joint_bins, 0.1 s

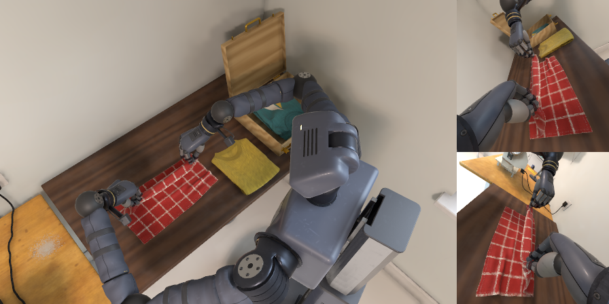R joints 65 49 -74 113 71 -52 4, 497 -87 111, 5 7 -100, 52 85 9, 0, tips 14 41 125, 20 52 126, 4 47 125, -13 47 122, -27 49 109. L joints 54 39 -46 84 94 -80 -55, 553 157 112, 1 -9 -100, -4 100 -9, 0, tips 20 -54 120, 22 -61 126, 7 -46 124, -12 -49 122, -28 -52 109. Torso joints 635. Base. Camera 14 508 1266, 28 -49 -82, -84 -54 4

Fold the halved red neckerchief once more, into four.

125 129 127 131 124 129 131 1 128 128 128 128 128 128 128 128 128 128 128 128 128 128 128 124 131 128 132 128 130 128 0 128 128 128 128 128 128 128 128 128 128 128 128 128 128 128 128 128 128 128
